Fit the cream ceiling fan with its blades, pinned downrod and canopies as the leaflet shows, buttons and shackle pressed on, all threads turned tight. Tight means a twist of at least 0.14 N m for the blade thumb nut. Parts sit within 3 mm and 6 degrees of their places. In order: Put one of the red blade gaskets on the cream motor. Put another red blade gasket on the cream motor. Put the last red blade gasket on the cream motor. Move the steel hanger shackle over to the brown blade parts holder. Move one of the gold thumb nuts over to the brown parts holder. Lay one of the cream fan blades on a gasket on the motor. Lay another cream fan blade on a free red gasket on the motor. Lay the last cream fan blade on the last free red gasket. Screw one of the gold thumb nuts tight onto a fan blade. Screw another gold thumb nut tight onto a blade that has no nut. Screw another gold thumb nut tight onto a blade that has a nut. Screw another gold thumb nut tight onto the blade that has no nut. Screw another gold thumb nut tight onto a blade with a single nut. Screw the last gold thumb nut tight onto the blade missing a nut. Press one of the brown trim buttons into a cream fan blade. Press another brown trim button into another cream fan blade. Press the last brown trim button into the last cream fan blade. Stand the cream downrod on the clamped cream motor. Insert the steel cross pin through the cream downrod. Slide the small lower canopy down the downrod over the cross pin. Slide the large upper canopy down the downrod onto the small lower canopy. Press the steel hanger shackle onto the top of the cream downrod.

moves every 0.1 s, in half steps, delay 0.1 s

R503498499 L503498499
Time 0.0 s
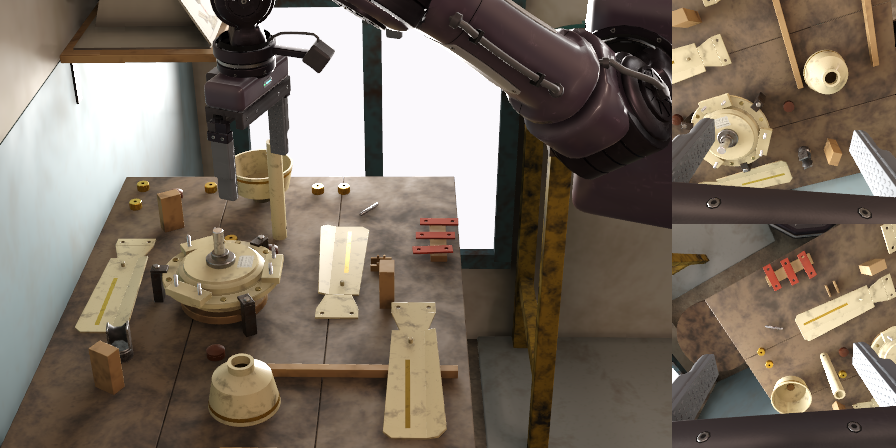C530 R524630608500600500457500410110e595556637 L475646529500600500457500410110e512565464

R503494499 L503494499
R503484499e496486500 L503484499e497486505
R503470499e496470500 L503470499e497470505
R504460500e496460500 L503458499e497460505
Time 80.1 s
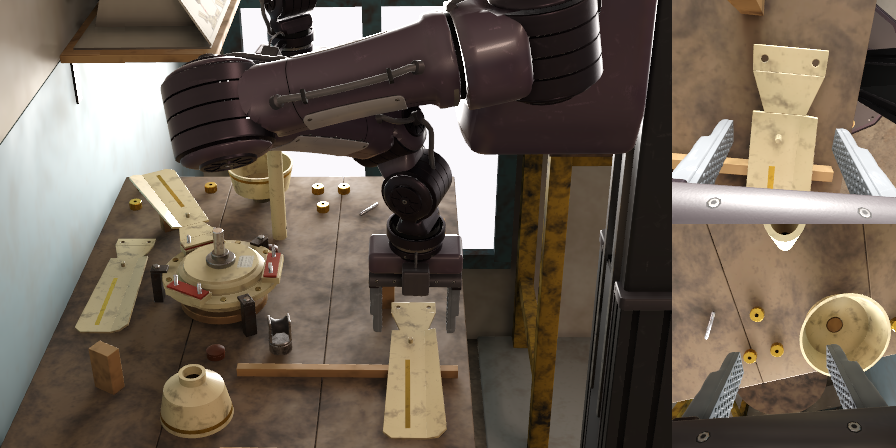C530 R482681629500600500403500523067e539587667 L521704533499599510600501494081e473603478

L502526501
L502516501
hold
hold
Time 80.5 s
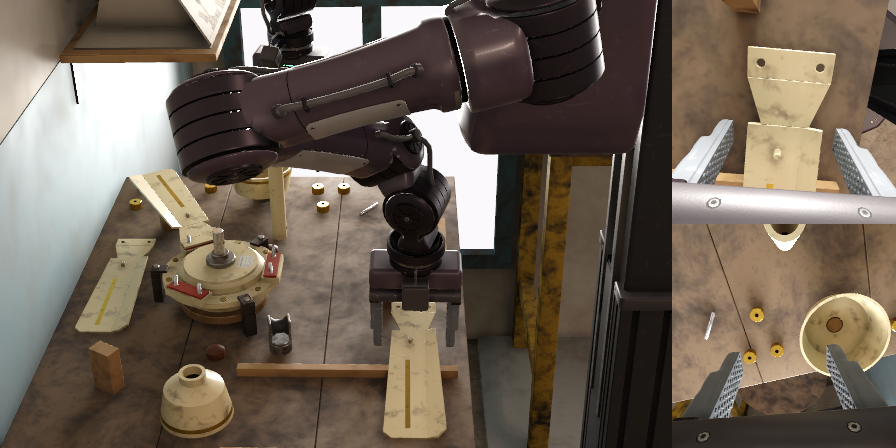C530 R482681629500600500403500522067e539587667 L521710534499599510600501494081e474607478

L502498496500500500466
hold
hold
hold
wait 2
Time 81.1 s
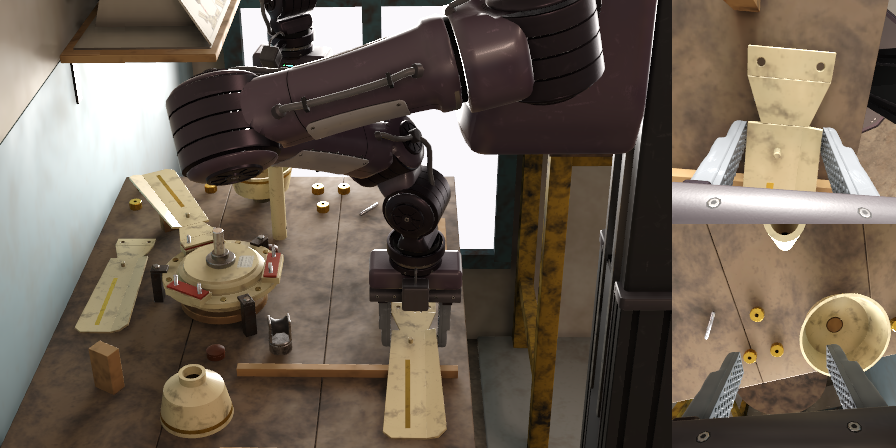C530 R482681629500600500403500523067e539587667 L521710533500599510600501494058e474607478

hold
hold
L500488500
L497478501
L484466500500504500500
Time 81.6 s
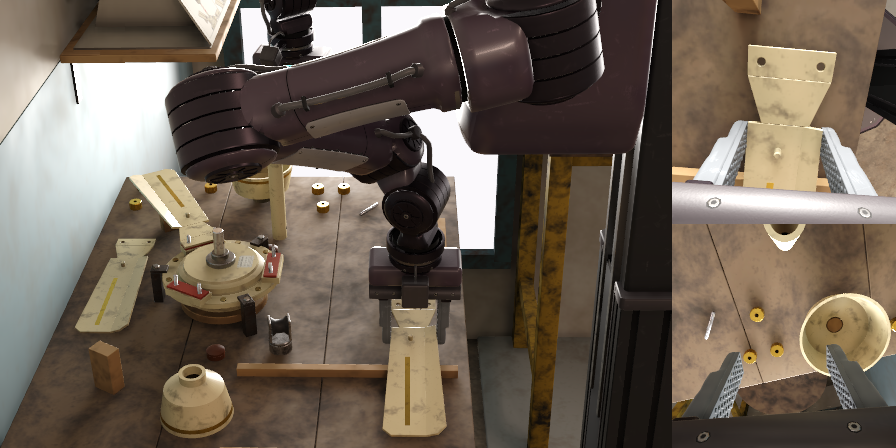C530 R482681629500600500403500522067e539587667 L521709534500599511600501494058e474607478

L466458504497510501500
L442460507496516503500
L419466511496520503500
L405470512495524502500
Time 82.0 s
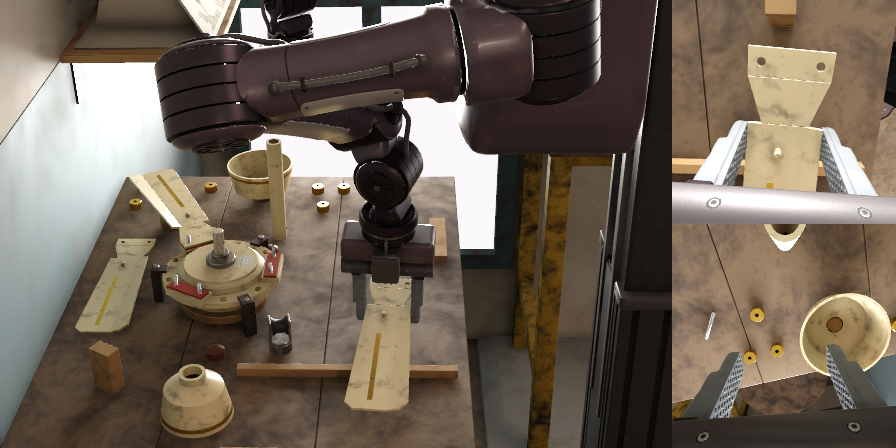C530 R482681629500600500403500522067e539587667 L510700535499600509599502485058e472598476

L400472512495528502500e497446494
L398474513495528502500
L399474514495528502500
L400476516495526502500
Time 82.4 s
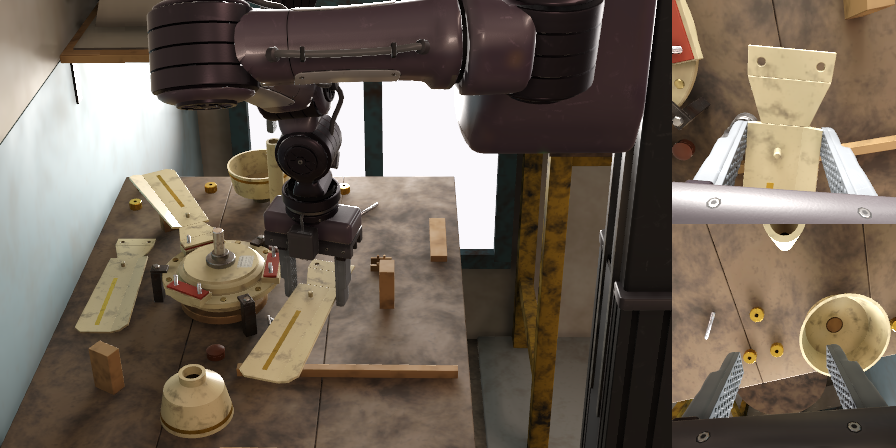C530 R482681629500600500403500522067e539586667 L490695538500600505594502467058e472587474

L405480517495524502500
L416484516496520503500
L429488514496516503500
L451492510497512501500
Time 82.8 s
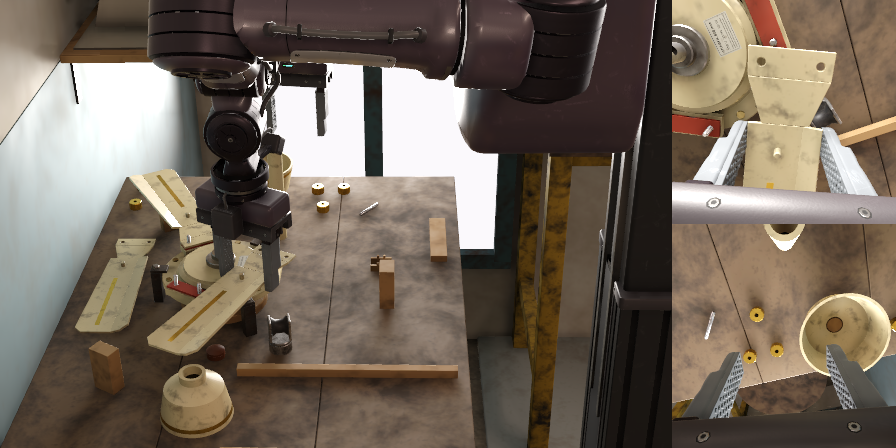C530 R482681629501600500403501522067e540586667 L467691543500600501586500449058e472581478

L474494506
L490496501499502502500
L499498497
hold
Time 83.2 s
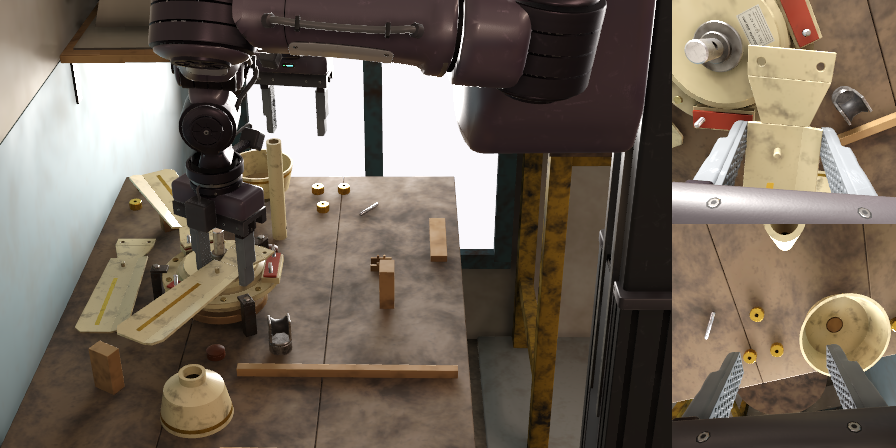C530 R482681629500600500403500522067e540586667 L461690544500600500584500445058e472580482

hold
hold
L491500495
L477500492
L461498488
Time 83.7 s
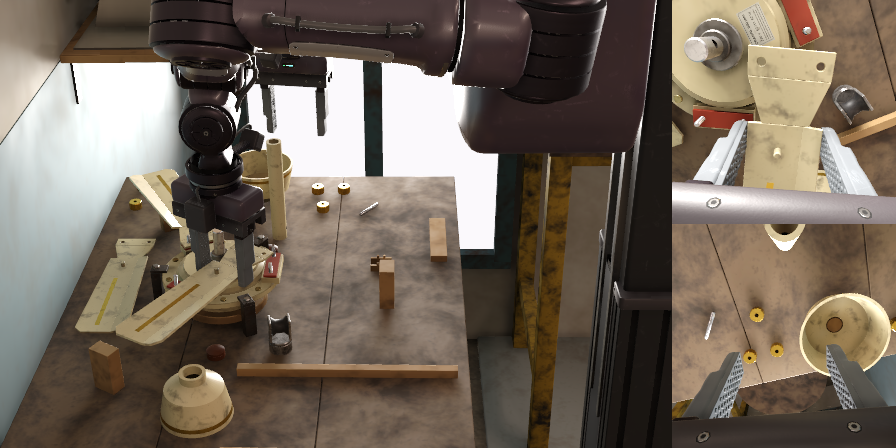C530 R482681629500600500403500523067e540586667 L460690544500600500584500445058e472580482

L445498484
L437500482
L438504480500502500500
L450510484
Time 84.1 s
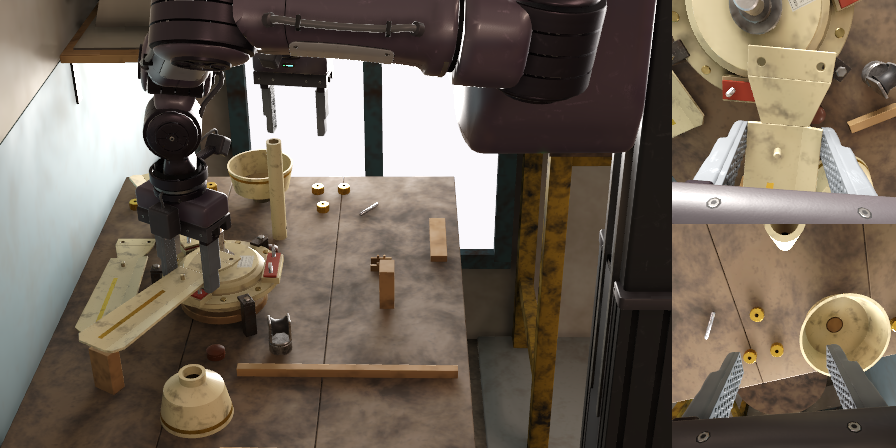C530 R482681629500600500403500522067e540586667 L449690541500600500584500445058e472581482

L465516488
L483518493
L493512496
L500506496
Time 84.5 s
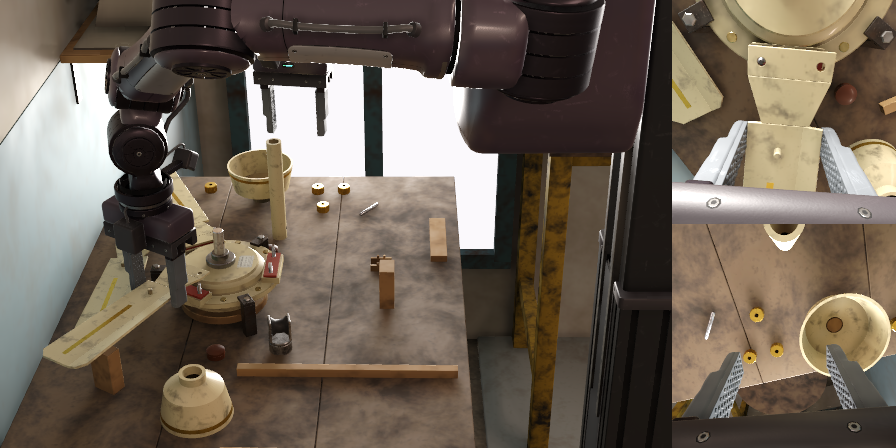C530 R482681629500600500403501522067e540586667 L440694539500600500583500444058e472583484

hold
hold
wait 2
L501500498
hold
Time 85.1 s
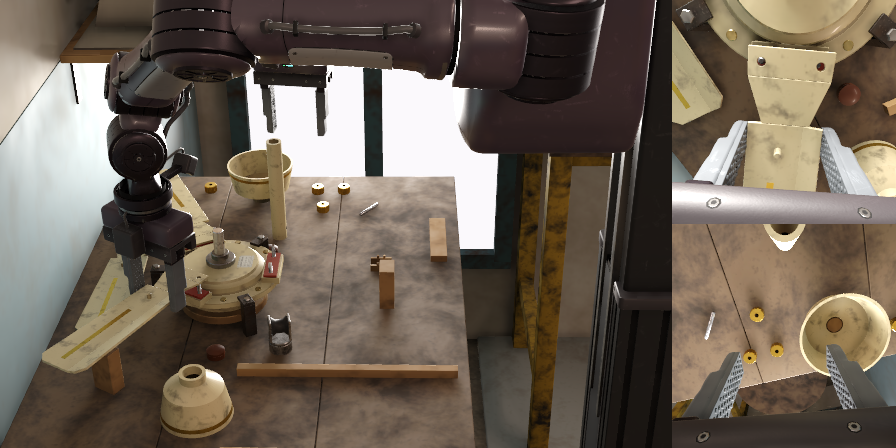C530 R482681629500600500403500523067e540586667 L440695538500600500583500445058e472584484

L503502499
L503506499
L502508496
L502508496
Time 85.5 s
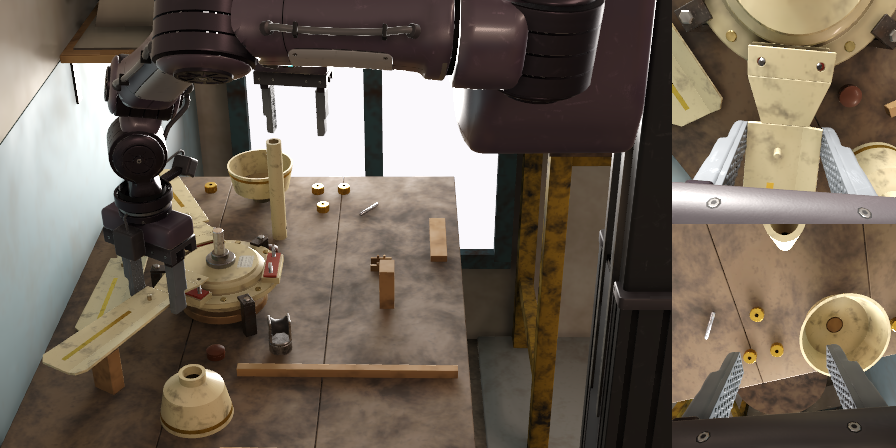C530 R482681629500600500403500523067e540586667 L440696538500600500583500445058e472585484

L501510498
L503510499
L504508497
L504508497
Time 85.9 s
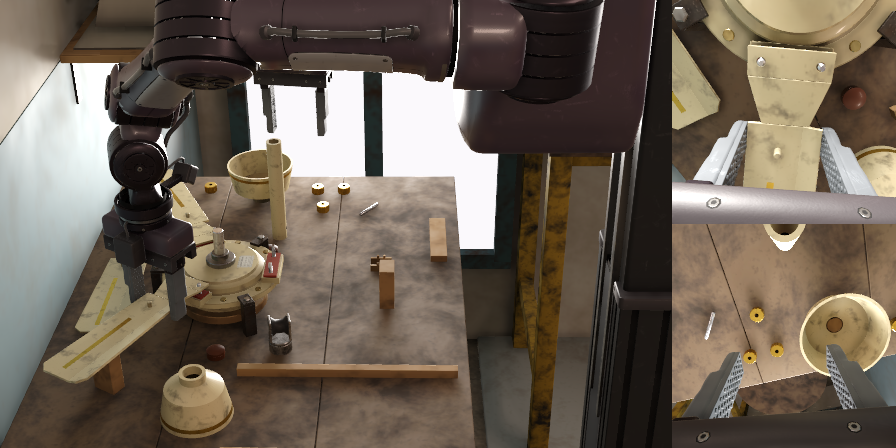C530 R482681629500600500403500522067e540586667 L440698538500600500583500444058e472586485

L503508499
L501506498
hold
hold
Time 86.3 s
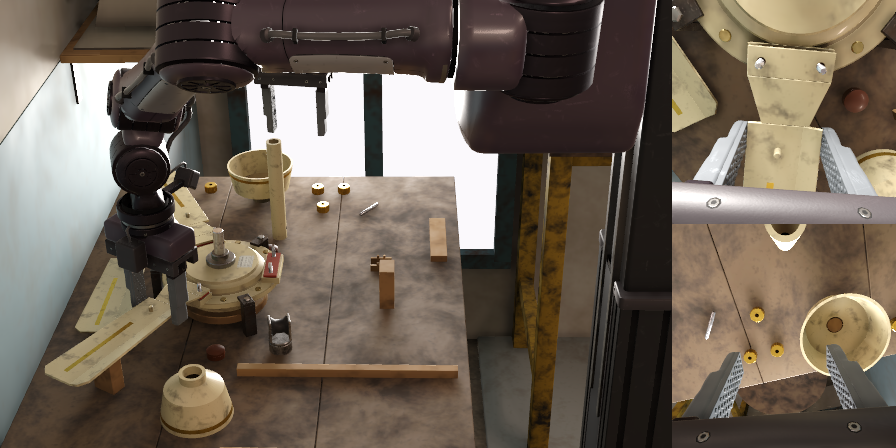C530 R482681629500600500403500522067e540586667 L440700538500600500583500445058e472587485

L501498498
hold
hold
hold
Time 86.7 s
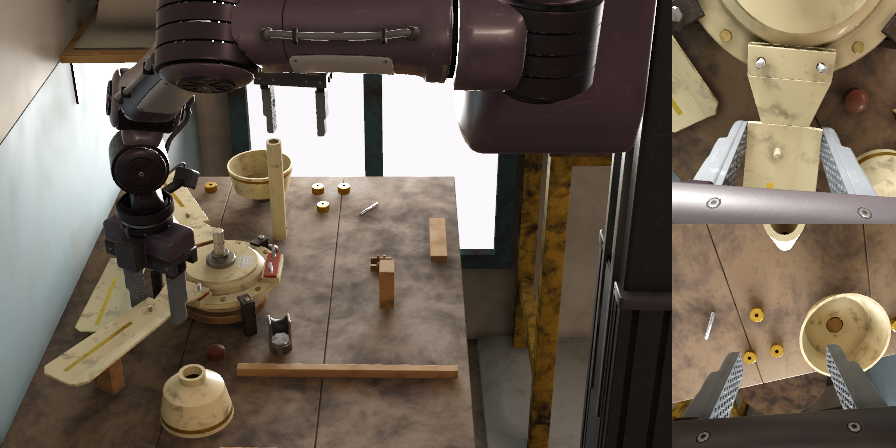C530 R482681629501600500403501523067e539586667 L440700538500600500583500445058e472587485

hold
hold
L504500497500500500510
hold
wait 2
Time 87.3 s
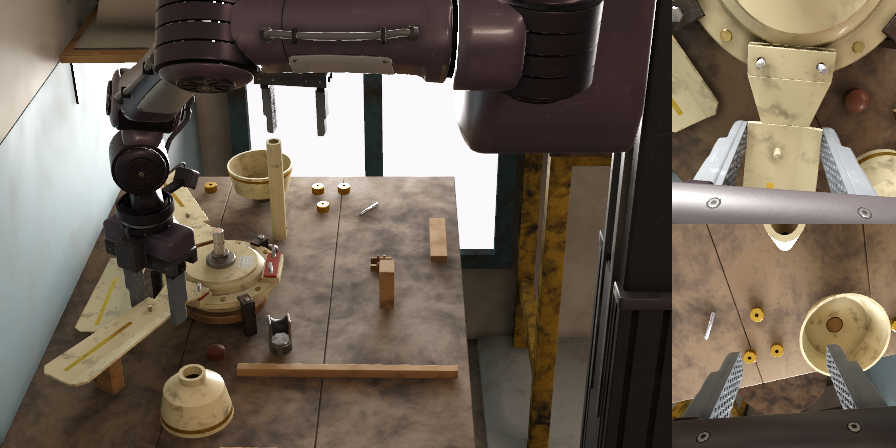C530 R482681629500600500403500522067e540586667 L440700538500600500583500444060e472587485

hold
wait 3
R499498486500502500510 L502486496502498501500
R495496468500504500500 L506472494
R488494443500506500500 L518462480500492500500
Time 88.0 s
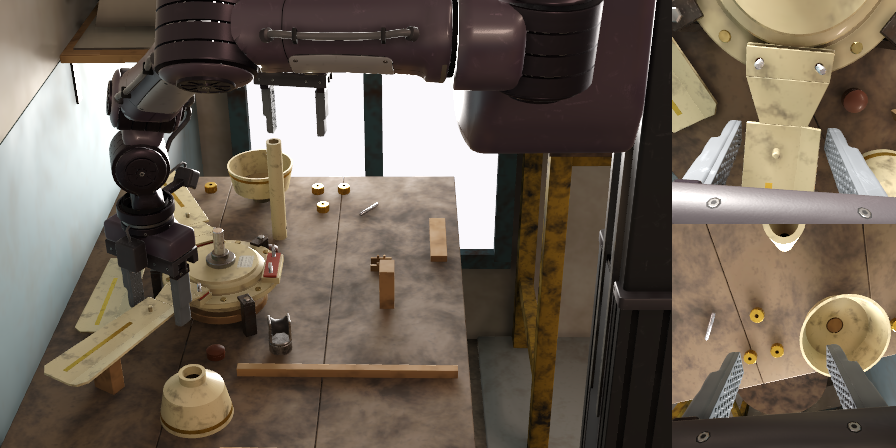C530 R482681628501600500403501523067e539586667 L440699538500600500584500445068e472587485

R481494422500508500500 L535458464501482498500
R476494401500510500500 L553460444501472498500
R475494391500512500500e398484454 L569466428500466500500
R472494387502512501500 L578472419500462500500
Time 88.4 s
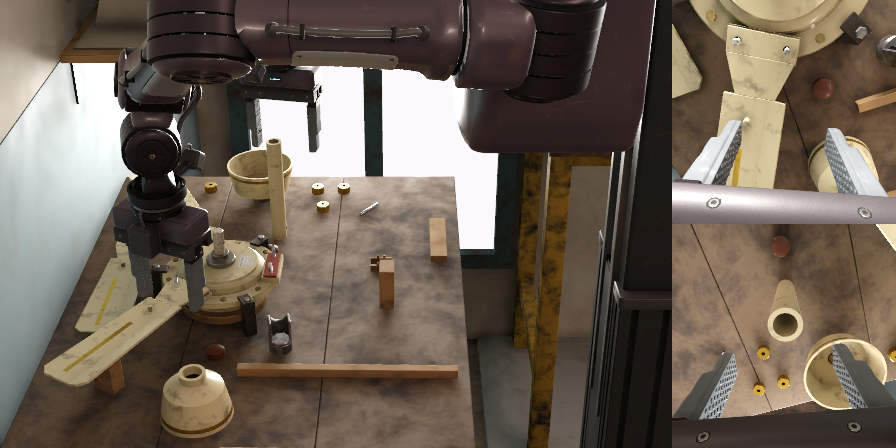C530 R478680615501600500404501528077e524584662 L445691533500600500588500453068e472581473

R472494387502514501500 L581474417500458500500
R471494386499520502500 L583476418500458500500
R469492390499528502500 L581478421500460500500
R466490391500540500500e421494407 L573480428499464497500
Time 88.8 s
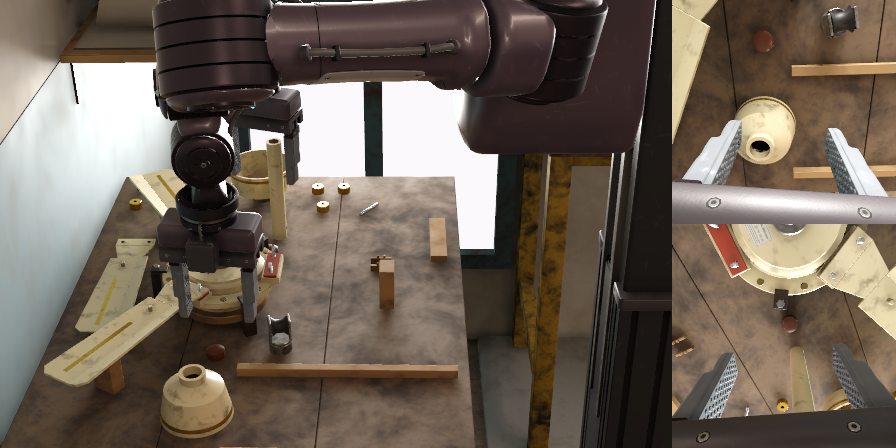C530 R471679587500600501409500540077e501583648 L464685513499600501599501486068e479577450

R461490395500552500500e431482401 L560482439499470497500
R458490405499564502500e447474405 L543488459498478499500
R460490419499574502500e460488419 L526494478500488500500
R463490439500580500500e472490435 L514496492500494500500
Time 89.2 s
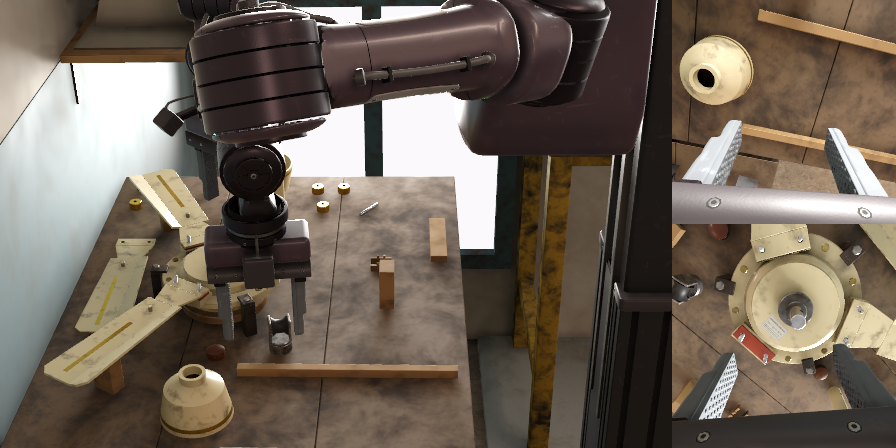C530 R462677564501600501431500572077e486579627 L477681500500600501600500510068e488577436

R467492455500582500500e480494444
R468492467499582502500e487498457
R470490475499584502500e490494463
R471492482500584500500e492502473
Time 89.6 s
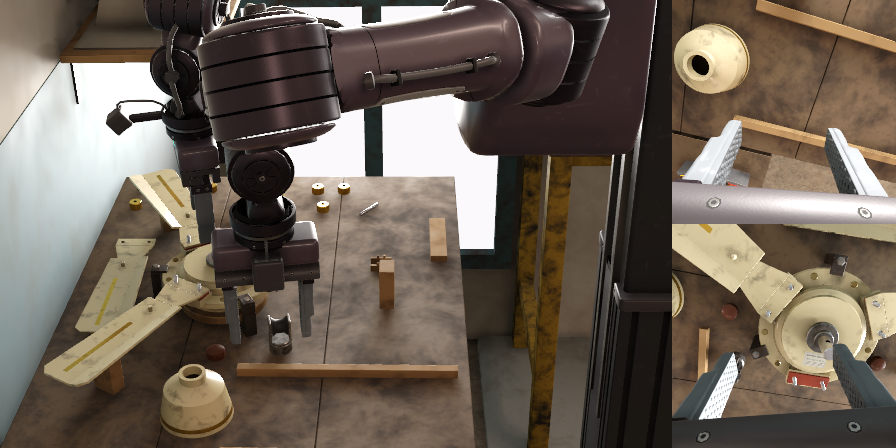C530 R455675553501600500478500598077e482578614 L479681498500600501599500513068e489577434

R471494487500582500500e494500474
R471496491502582501500e494504474
R468498496502582501500e494510481
R467504502499582502500e495506479 L502498501
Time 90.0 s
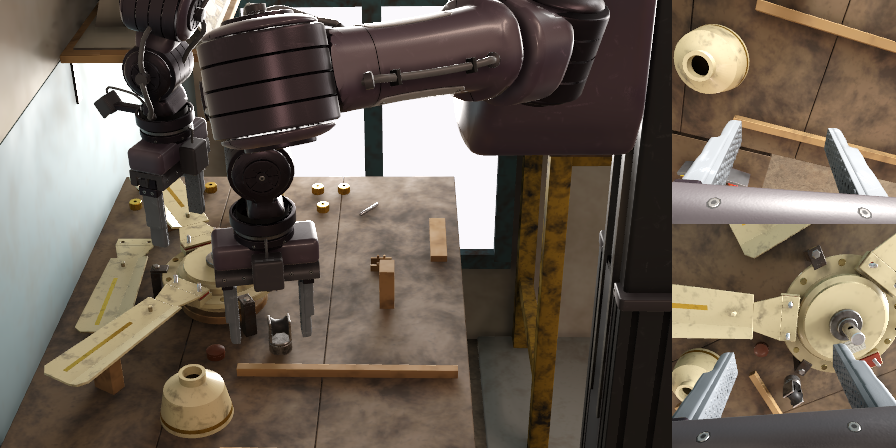C530 R447674548501600500548499588077e480578608 L479681498500600501599500512068e489577434

R463512510499582502500e495514484
R455522521500580500500e494530485
R450536534500574500500
R447550551502562501500
